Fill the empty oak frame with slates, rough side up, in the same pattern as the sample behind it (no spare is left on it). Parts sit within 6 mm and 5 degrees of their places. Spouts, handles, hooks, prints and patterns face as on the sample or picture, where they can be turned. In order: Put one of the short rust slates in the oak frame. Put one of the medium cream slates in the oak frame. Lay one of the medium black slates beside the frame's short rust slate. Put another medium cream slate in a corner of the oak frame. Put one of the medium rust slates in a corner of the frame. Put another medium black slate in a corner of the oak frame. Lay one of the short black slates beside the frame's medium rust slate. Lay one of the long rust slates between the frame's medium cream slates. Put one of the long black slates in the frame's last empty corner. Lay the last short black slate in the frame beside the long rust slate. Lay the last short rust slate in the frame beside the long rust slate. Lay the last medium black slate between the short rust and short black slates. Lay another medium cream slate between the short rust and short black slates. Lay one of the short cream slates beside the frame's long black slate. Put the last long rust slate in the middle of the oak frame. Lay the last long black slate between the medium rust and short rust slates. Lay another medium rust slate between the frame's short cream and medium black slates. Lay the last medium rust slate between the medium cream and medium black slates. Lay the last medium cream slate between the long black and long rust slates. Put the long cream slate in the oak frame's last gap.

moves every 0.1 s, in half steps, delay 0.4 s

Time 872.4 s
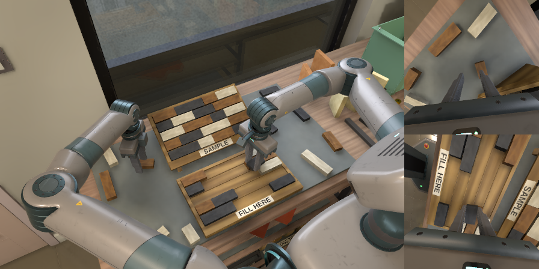C550 R538720392500600500448500586032e613652432 L439723404501600499504501600048e423637322

L503498500
hold
hold
hold
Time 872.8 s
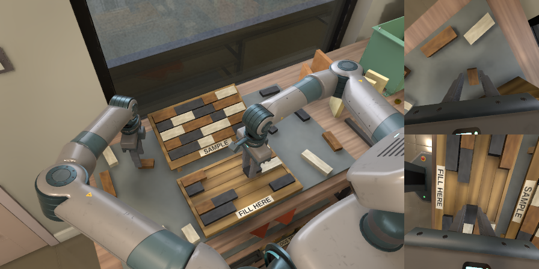C550 R537721390500600500455500589032e610653431 L438724407500600499498501600048e425637325

hold
R504500499 L504496499
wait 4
R503506500 L502506499
R504512499 L502516499
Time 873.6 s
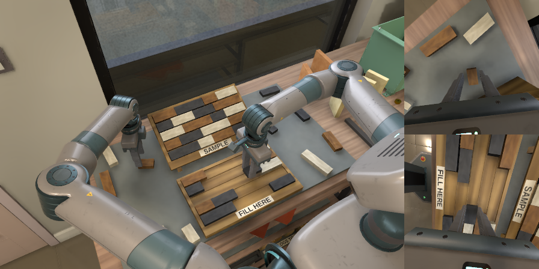C550 R537721390500600500455500589032e611653431 L438724407500600500498500600048e425637325

R504522499 L502528499
R503526500 L502532499
R503528500501500502500 L502532499
R503524500 L502528499
R504518499 L504518499
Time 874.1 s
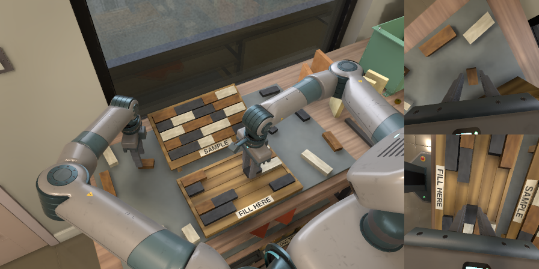C550 R537722390500600500455501589032e611654431 L438725407500600500498500600048e425639326

R504510499 L503510500
R504504499
hold
hold
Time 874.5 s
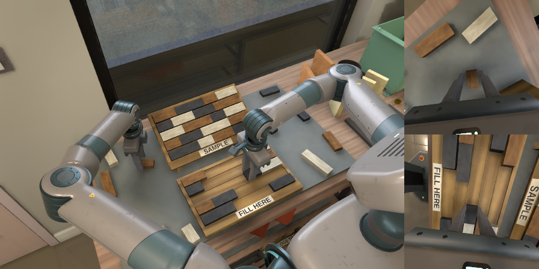C550 R537727390500600500455500589032e612657431 L438731407500600499498501600048e425642326

L503498498
hold
hold
R502500499500500500513 L502498499500500500460
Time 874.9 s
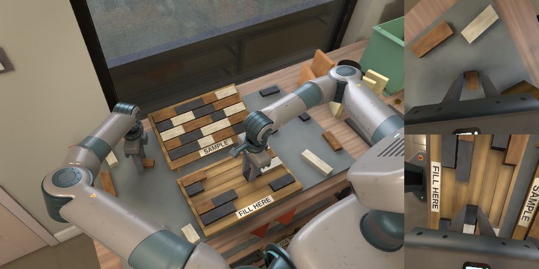C550 R538728390500600500455500589032e612658431 L438732407500600500498500600048e425642326

L502498499500500500460
L502498499500500500467
hold
R502488499 L502486499
R502472499 L502466499
R502454503 L503440498e500466497
R506444508 L510420497500498500500
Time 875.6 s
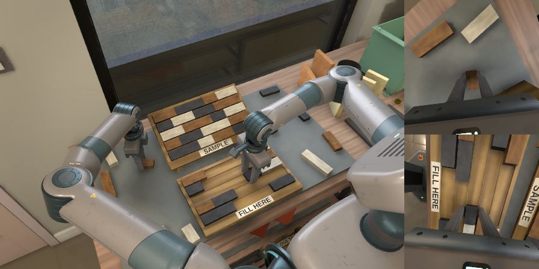C550 R538728390500600500455500589045e612658431 L438732407500600500498500600032e425642326

R514448525500502500500 L522410496500494500500
R524460544 L539408492500490500500
R536474573 L561410488500488500500
R546484598498502501500 L583410486500488500500
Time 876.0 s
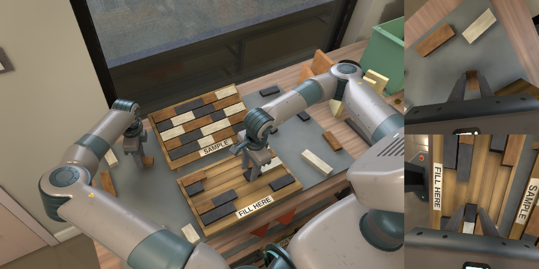C550 R538722391500600500455500589045e612654431 L439725407500600500498500600032e425638325

R554492618500504500500 L597418485500488500500e515450513
R557496625 L606426486500488500500e520452520
R555498629500504500503 L606436486499486498500e525454526
R554498631 L604446487499486498500
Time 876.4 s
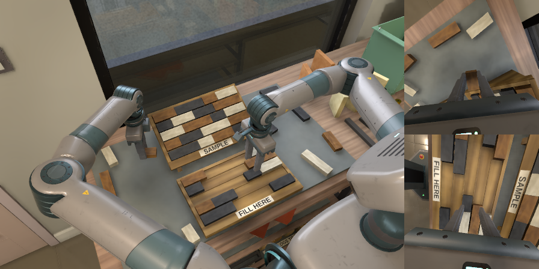C550 R543717403500600499456500590045e621650432 L449708406500600500491500600032e425630324

R552498632 L604456490499486498500
R549498632503502500500 L605468492499488498500
R548498633 L606478493500488500500
R545498632503502500500e525492496 L606488496500488500500
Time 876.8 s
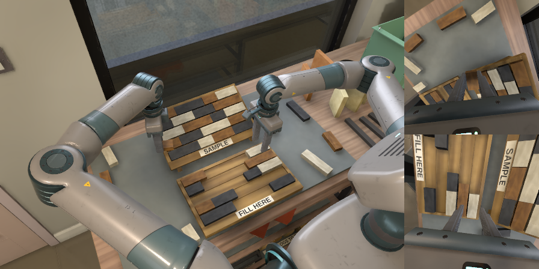C550 R551717422500600499458501591048e636650432 L464699404500600500484500599032e428622327

R543498634503504500500e512490499 L607498498500486500500
R540498633 L606506499499486498500
R539500635 L607518501499486498500e550500558
R539502635502502499500 L604528503499488498500e554502559
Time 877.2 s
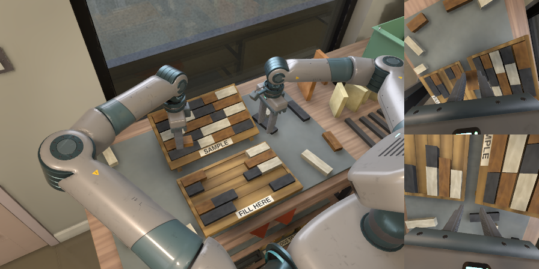C550 R559717444500600499458501591048e643649431 L481695403499600500477500597032e433618333

R536508634 L605542505502488499500
R533514634502502499500 L603552506502488499500
R529518632503504500500 L602564507502486499500
R525520630 L599570509500488500500
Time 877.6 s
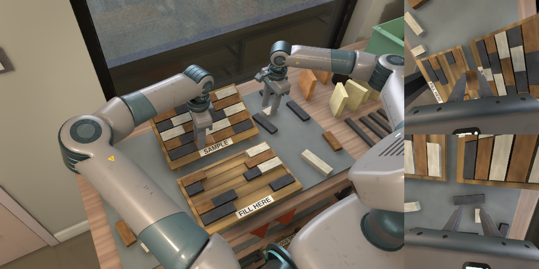C550 R566717467499600499460501592048e643648431 L499697404500600499469500595032e441617342

R522522620 L591574510500488500500
R517522603504502499500 L579572510502488499500
R513520581 L563564506502488499500e548540542
R506514553 L542548505e535528529
